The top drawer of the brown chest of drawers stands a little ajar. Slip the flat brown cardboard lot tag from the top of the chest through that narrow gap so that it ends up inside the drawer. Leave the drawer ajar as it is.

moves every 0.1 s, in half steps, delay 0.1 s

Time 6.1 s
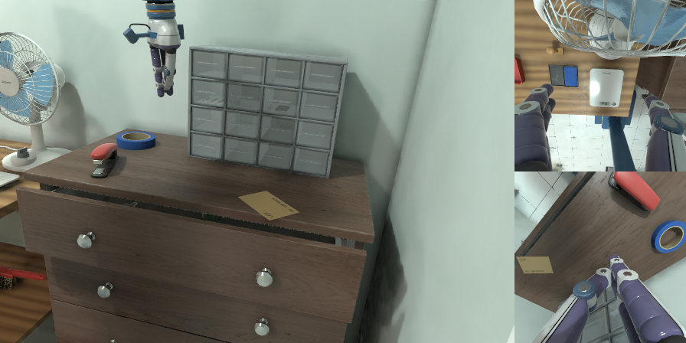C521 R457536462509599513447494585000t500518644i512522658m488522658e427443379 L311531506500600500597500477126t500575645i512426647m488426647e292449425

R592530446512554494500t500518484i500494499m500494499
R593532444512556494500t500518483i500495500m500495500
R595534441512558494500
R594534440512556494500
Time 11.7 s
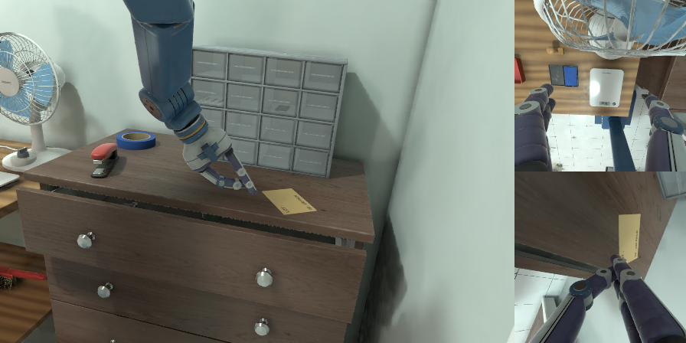C521 R492574420558579519575439524000t500520640i512524658m488523658e464477342 L312530506500600500597500477126t500575645i512426647m488426647e292449425

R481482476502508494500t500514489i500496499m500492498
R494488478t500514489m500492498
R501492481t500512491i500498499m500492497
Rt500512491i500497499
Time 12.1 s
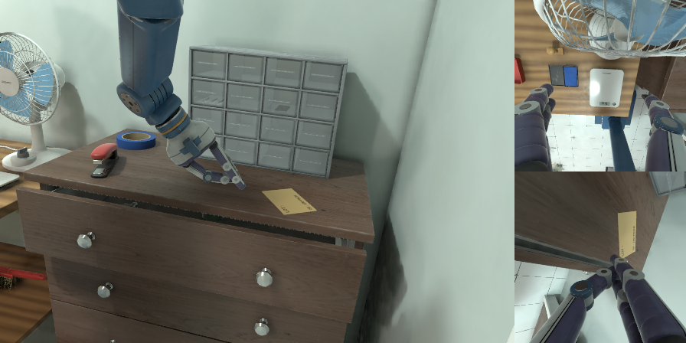C521 R489573419561577518574436521000t500521640i512523657m488523658e464476342 L312531506500600500597500477126t500575645i512426647m488426647e292449425

Rt500512491m500493497
R508494486t500514488i500495500m500497498
R514492491t500509492i500494499m500496499
R525492496499498502500t500510491i500494499
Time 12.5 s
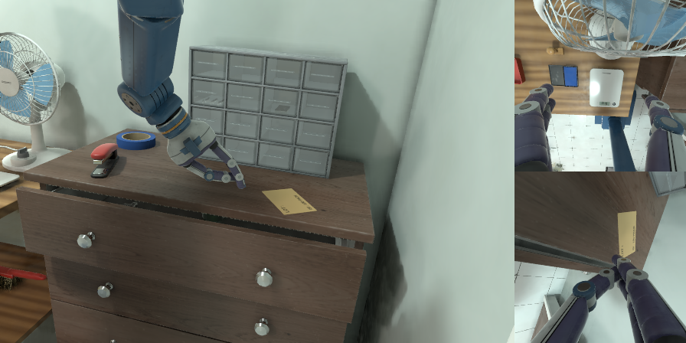C521 R489573419561577518574437521000t500524639i512526657m488523656e464476343 L312530506500600500597500477126t500575645i512426647m488426647e292449425

R541492508499496502500m500495500
R557490520499496502500t500508492i500493499
R569488528499494502500t500509491i500494499m500495500
R576488536500494500500t500508492i500493498m500495500
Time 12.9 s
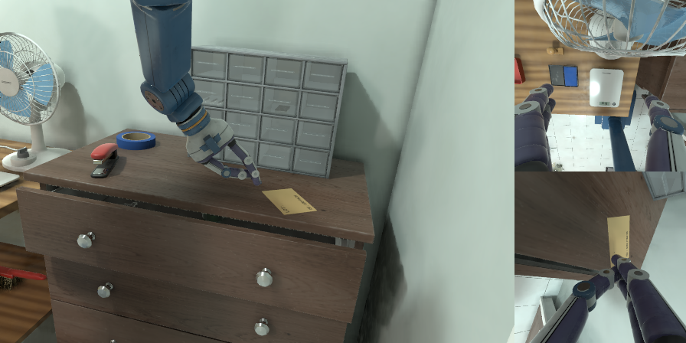C521 R501572426559578519575438524000t500524639i512524657m488523656e462471350 L312530506500600500597500477126t500575645i512426647m488426647e292449425

R576488536500494500500t500509492i500494499
R571488535499494502500t500510491i500493498
R566490531499494502500t500509493i500495499m500495499
R555490526502494501500m500496499
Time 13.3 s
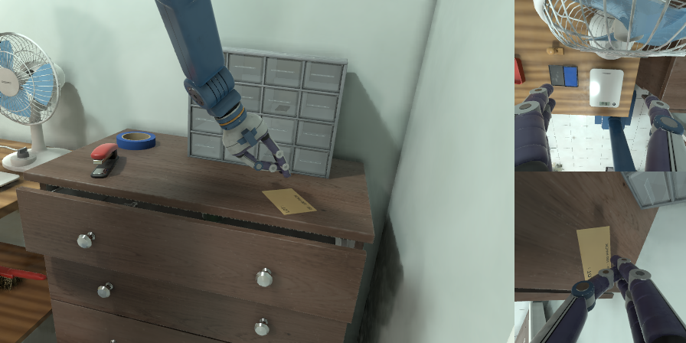C521 R515571435558579521574439527000t500523639i512523656m488523657e459470360 L312530506500600500597500477126t500575645i512426647m488426647e292449425

R537492514m500495499
R522494504500498500500t500512490i500495500
R509496492t500509493m500495499
Rt500509492i500495500m500493498
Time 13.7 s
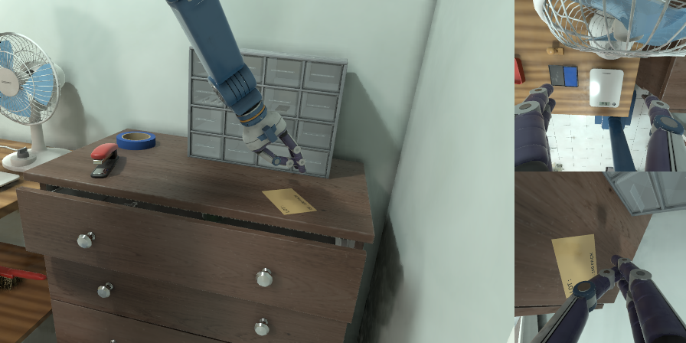C521 R522570440556579523574439529000t500525638i512524656m488524656e456471368 L312531506500600500597500477126t500575645i512426647m488426647e292449425

R496496485t500508494m500495499
Rt500509492m500495499
R497500488t500510492
R499506487t500509492i500493499
R503516490t500507494i500495499m500495500
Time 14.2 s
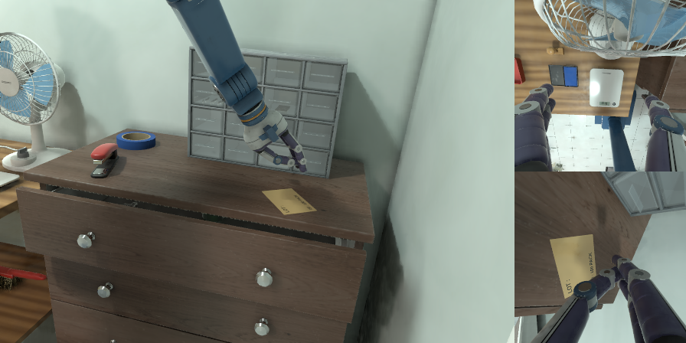C521 R523570440556579523574439529000t500525639i512525657m488524656e456472368 L312530506500600500597500477126t500575645i512426647m488426647e292449425

R509532492
R512544494i500493498
R511550495i500495499
R506546495
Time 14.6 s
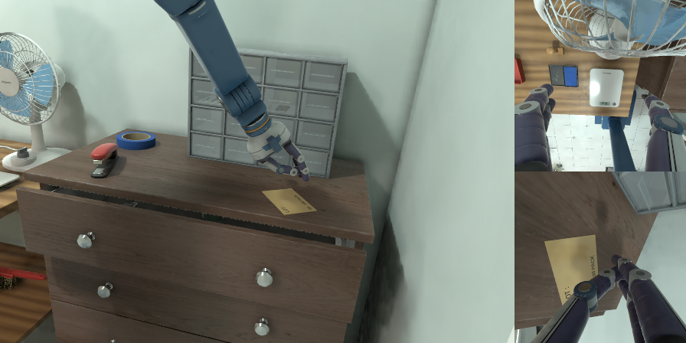C521 R525577441556579522574439529000t500525639i512524656m488524656e455477374 L311530506500600500597500477126t500575645i512426647m488426647e292449425

R500536490i500495500
R495522486m500493499
R490512483t500507495m500495499
R485504479i500495500
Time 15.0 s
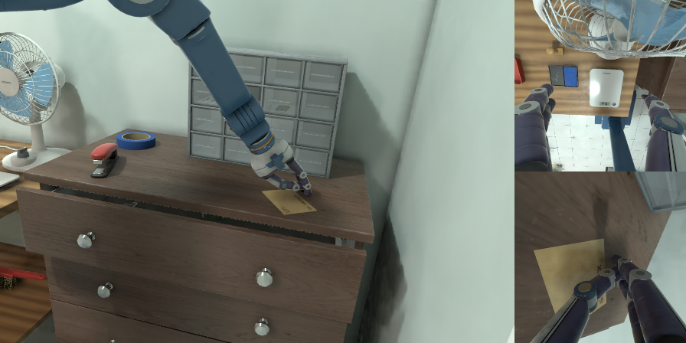C521 R528586443556580522574439529000t500525639i512524656m488524656e454484379 L312531506500600500597500477126t500575645i512426647m488426647e292449425

R479500475t500507494m500495499
R471500469499502502500i500492499
R466498462i500493499
R461498459498504503500i500494499m500494500
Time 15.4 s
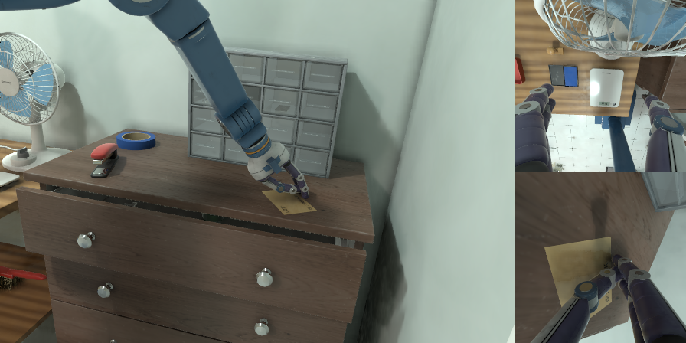C521 R525587441556580523574439529000t500525639i512526657m488525656e454483378 L311531506500600500597500477126t500575645i512426647m488426647e292449425

R459498458498504503500t500506495i500493499m500494500
R459498458496504505500
R461498459496504505500i500494499m500492499
R464498458496504505500i500492498m500494499
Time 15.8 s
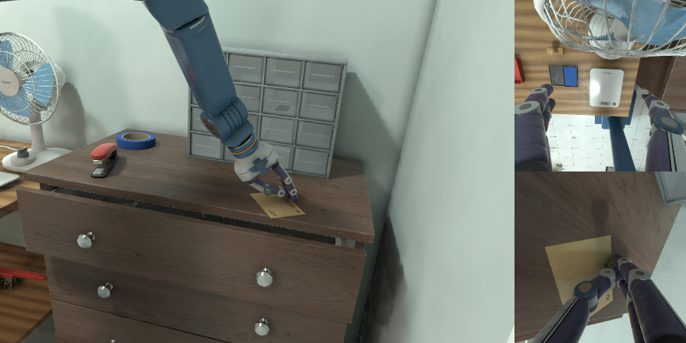C521 R518586435555581521576441528000t500525639i512525656m488525657e456478372 L311531506500600500597500477126t500575645i512426647m488426647e292449425

R462498457496504505500i500494499m500493499
R462500457496504505500m500494499
R467500461496504505500m500493498
R475498467496504505500i500494500m500494499
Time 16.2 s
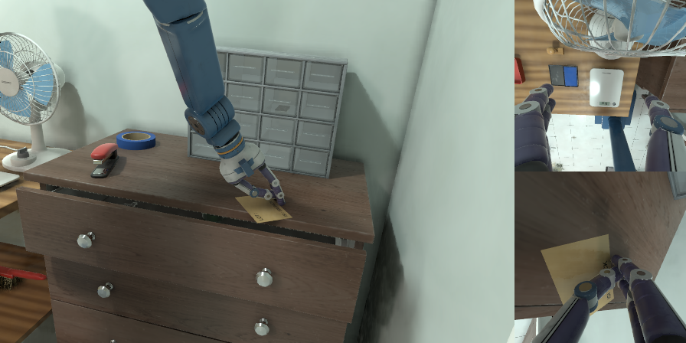C521 R510586430553582519578443527000t500525639i512524656m488525656e459475365 L311531506500600500597500477126t500575645i512426647m488426647e292449425

R483496473i500494500m500492498
R491490478i500494500m500494499
R494478481498502499500
R491466481500504497500m500495500
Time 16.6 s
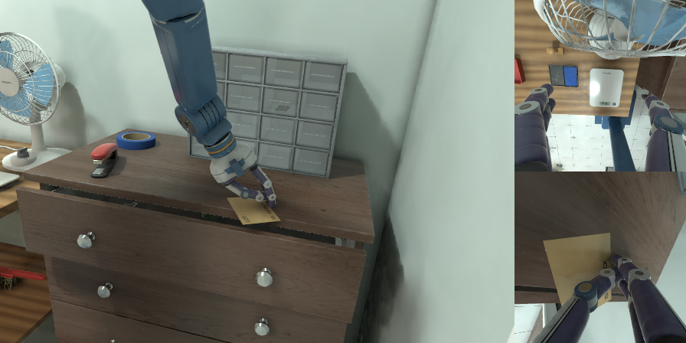C521 R506585427552584518579445526000t500525639i512525657m488523656e460474359 L312531506500600500597500477126t500575645i512426647m488426647e292449425

R480458473501506496500i500494499
R467454464500510493500i500495499m500495500
R458458456500512490500i500494499m500495500
R456462455501510488500i500495499
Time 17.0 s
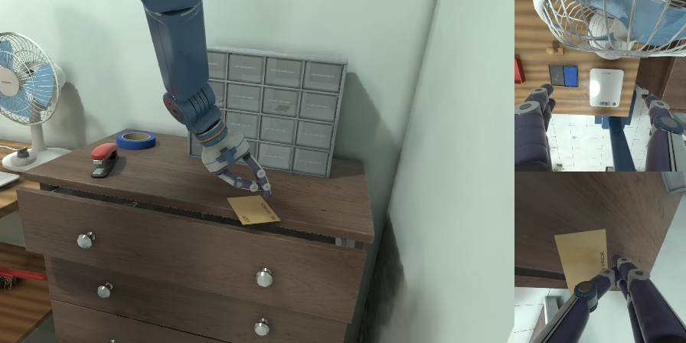C521 R502578424555582517578442523000t500525639i512524656m488524656e462473352 L312531506500600500597500477126t500575645i512426647m488426647e292449425

R468472462502508491500m500495500
R482482470500506493500m500494499
R495490476t500507495i500495500m500495499
R501494481498502499500
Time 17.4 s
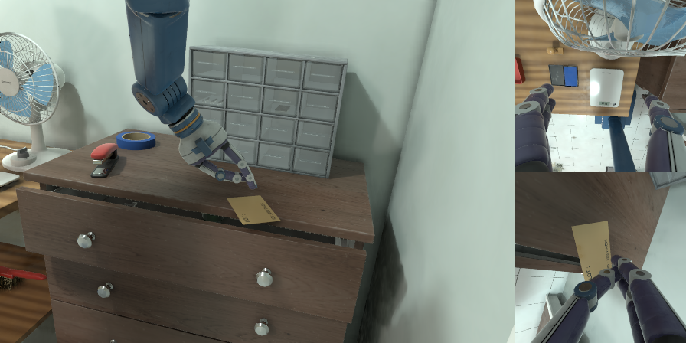C521 R494573419561578515576437517000t500525639i512524656m488524657e464475344 L312530506500600500597500477126t500575645i512426647m488426647e292449425

R505494484m500495499
hold
Rt500503497i500495499m500496499
Rt500489507i500505500m500506501
Rt500456517i500526499m500527500
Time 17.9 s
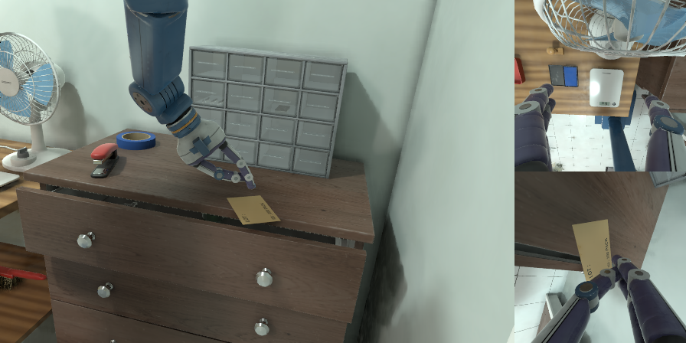C521 R494572419562577514575437517000t500524639i512525657m488524656e463474344 L312530506500600500597500477126t500575645i512426647m488426647e292449425

Rt500422515i500544494m500542495
Rt500409499i500542492m500540492
Rt500438490
Rt500469490i500516493m500517493
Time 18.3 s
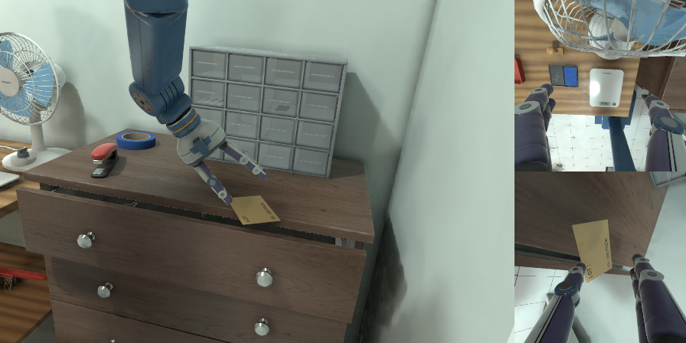C521 R494572419562577514575437517089t500455656i512562653m488560653e463474344 L312531506500600500597500477126t500575645i512426647m488426647e292449425

Rt500489495i500507496m500511495
Ri500505497
Rt500505500i500496498m500495498
R504496481t500512500i500492497m500488499
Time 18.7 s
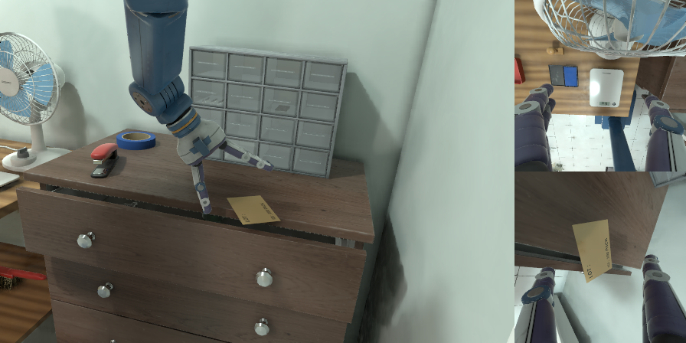C521 R494572419562577514575437517126t500423646i512572649m488575648e463474344 L312531506500600500597500477126t500575645i512426647m488426647e292449425

R502498477500504497500i500492497
R500502470501506496500t500508499i500496497m500494498
R498504466499508494500t500507499i500492499m500492499
R498506462500510493500t500506500i500490500m500490500
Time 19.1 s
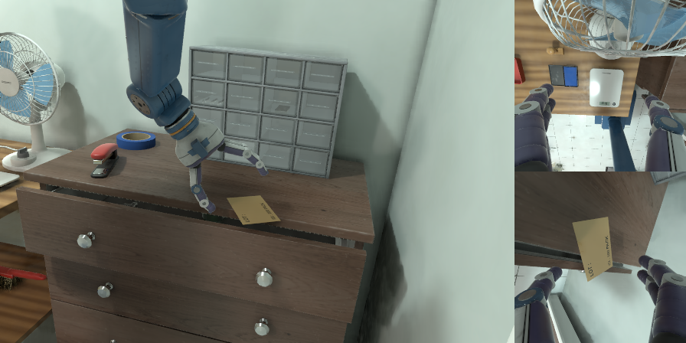C521 R493573418563576513575435515109t500436646i512562647m488562647e464475344 L312530506500600500597500477126t500575645i512426647m488426647e292449425

R497506460500512493500t500507500i500489500m500489500
R498506459500512493500t500507500i500489500m500489500
R498506462500510493500t500507500i500489500m500489500
R498506462500510493500t500507500i500489500m500489500
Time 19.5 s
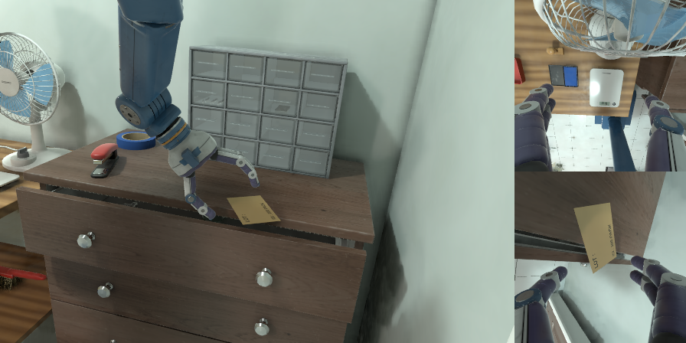C521 R492576413568573509572432509088t500444646i512550647m488550647e464476346 L312531506500600500597500477126t500575645i512426647m488426647e292449425

R499508464500510493500t500508500i500489500m500488500
R500510470499508492500t500508500i500488500m500488500
R502514477499506492500t500509500i500488500m500488500
R505518484500502490500t500509500i500488500m500488500
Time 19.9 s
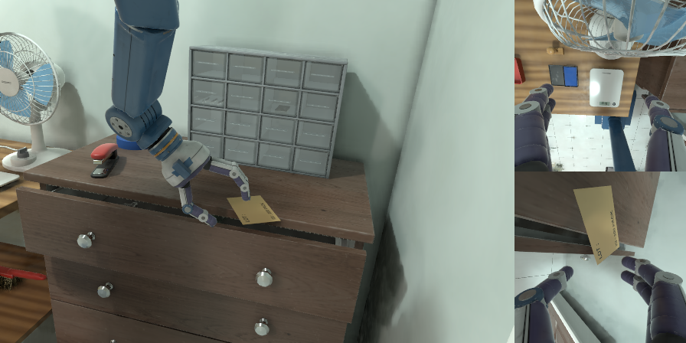C521 R491579408572569505569428504066t500453646i512537647m488536647e463476350 L312530506500600500597500477126t500575645i512426647m488426647e292449425

R504520488500500490500t500511500i500488500m500488500
R503520492500500490500t500512500i500494500m500494500
R504518495500500493500t500512500i500495500m500495500
R504512495499500494500t500509500i500499500m500499500
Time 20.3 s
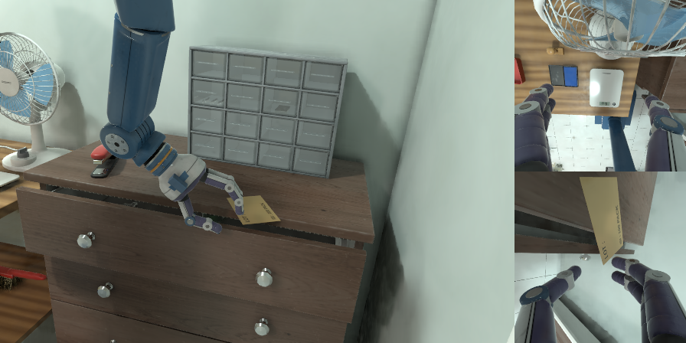C521 R491584407577564504563423503040t500466646i512523647m488523647e459475363 L312530506500600500597500477126t500575645i512426647m488426647e292449425

R503504492t500507498i500493498m500493498
Rt500505500i500499500m500499500
Rt500507498i500495498m500495498
Rt500512496i500492497m500492497
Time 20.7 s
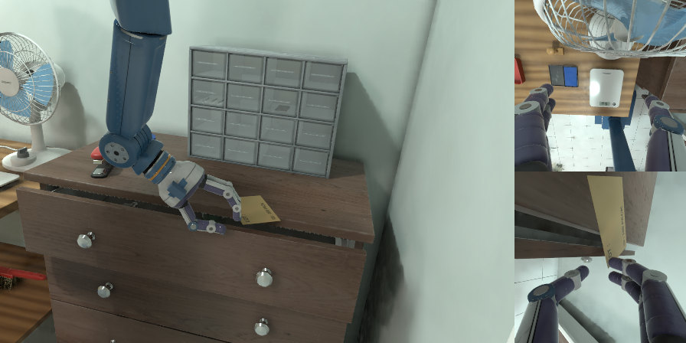C521 R491586408579562504562421503026t500476645i512519646m488519646e457476369 L312531506500600500597500477126t500575645i512426647m488426647e292449425

R502496491t500500501i500502500m500502500
R503496492t500496502i500505502m500505502
R505496494i500506502m500506502
R509496494
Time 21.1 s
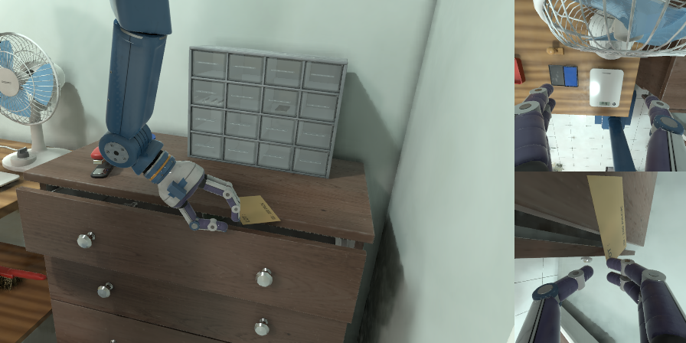C521 R491586408579562504562421503021t500480645i512518646m488518646e457476369 L312531506500600500597500477126t500575645i512426647m488426647e292449425

R514496498
R520496503
R525494506
R527494507
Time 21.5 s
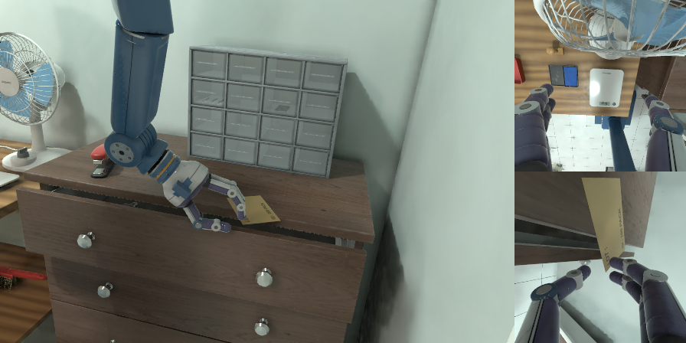C521 R495586410579562504562421503026t500478646i512521646m488521646e457476370 L312530506500600500597500477126t500575645i512426647m488426647e292449425

R522494507
R518494503501500498500t500505500i500495500m500495500
R514494501
R511496495t500505500i500495500m500495500
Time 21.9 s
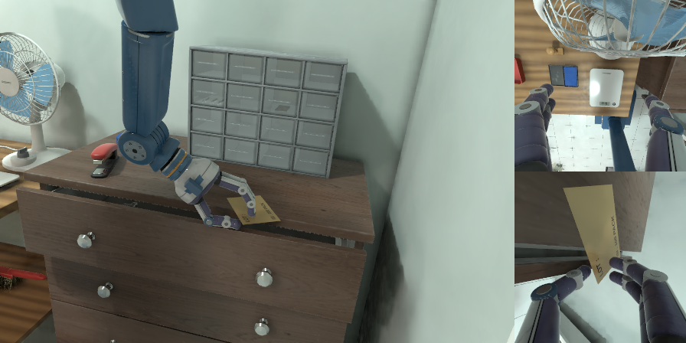C521 R498586412579561505561421503024t500479646i512520646m488520646e457476371 L312531506500600500597500477126t500575645i512426647m488426647e292449425

Rt500505500i500495500m500495500
Rt500505500i500495500m500495500
Rt500505500i500495500m500495500
Rt500505500i500495500m500495500
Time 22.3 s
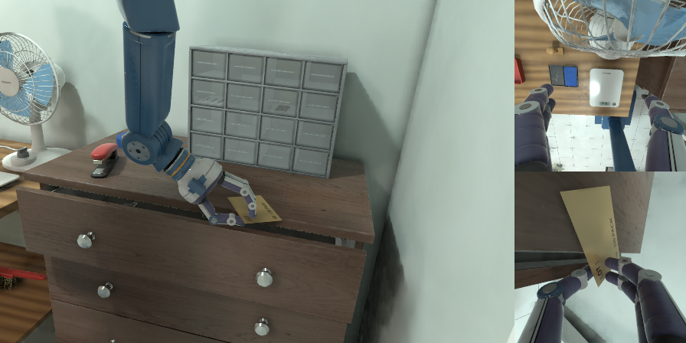C521 R499586413579561505561421503011t500485646i512514647m488514647e457476371 L312530506500600500597500477126t500575645i512426647m488426647e292449425

Rt500505500i500495500m500495500
Rt500505500i500495500m500495500
Rt500501500i500499500m500499500
R504496491t500505497i500497498m500497498
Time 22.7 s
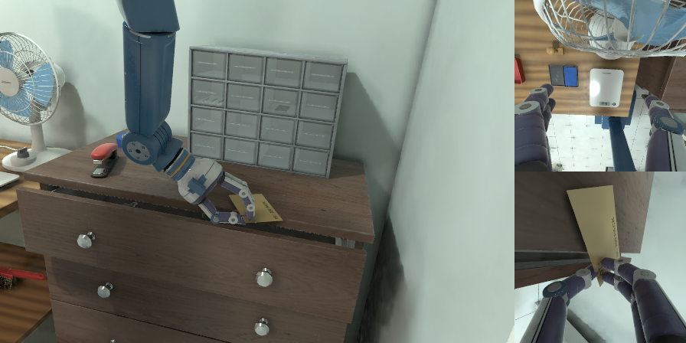C521 R499586413579561505561421502002t500490646i512509647m488509647e457476371 L312531506500600500597500477126t500575645i512426647m488426647e292449425

Rt500509496i500494497m500494497
Rt500511494i500492496m500492496
hold
Rt500510496i500491497m500491497
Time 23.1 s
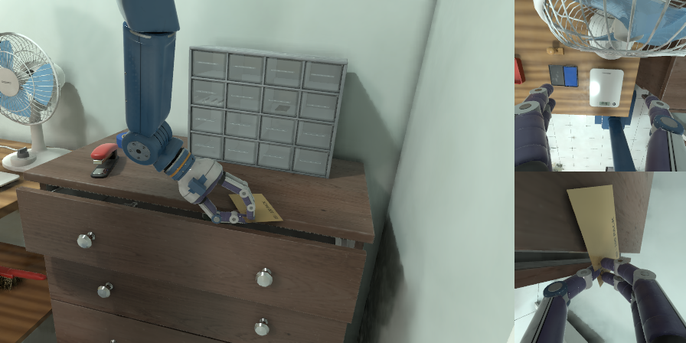C521 R500585413579561505561421502000t500492645i512509646m488509646e457476371 L312530506500600500597500477126t500575645i512426647m488426647e292449425

Rt500509496
hold
R503492490
R503486490
